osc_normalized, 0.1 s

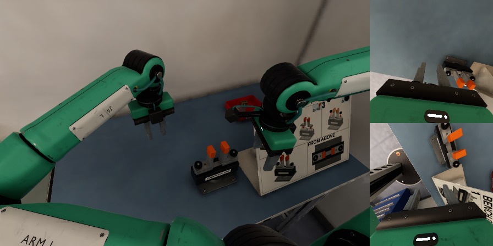R 360 186 244, 2 -7 -100, 97 25 0, 60. L 408 484 232, -2 -2 -100, 56 -83 0, 30. Base. Camera 40 334 648, 71 12 -70, 15 -99 -2

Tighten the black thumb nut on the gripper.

done
